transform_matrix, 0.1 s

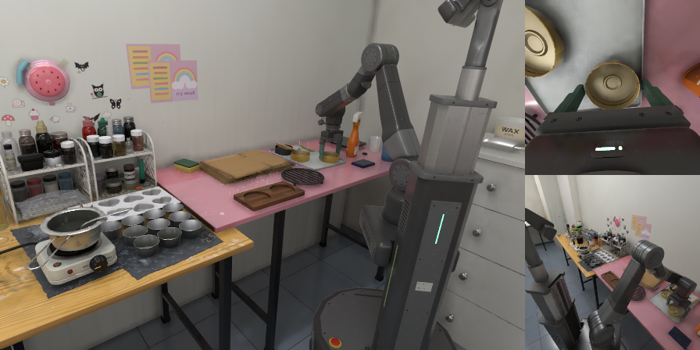R 517 234 812, 0 0 -100, 67 -75 0, 105. Base. Camera -1077 441 1292, 93 7 -36, 9 -99 5
matrix: 0.745 0.667 -0.003 0.517 0.667 -0.745 -0.005 0.234 -0.006 0.001 -1.000 0.812; gripper: 0.105
base: 0.000 0.000 0.000

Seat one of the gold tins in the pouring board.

matrix: 0.745 0.667 0.001 0.517 0.667 -0.745 0.001 0.234 0.001 0.000 -1.000 0.812; gripper: 0.100
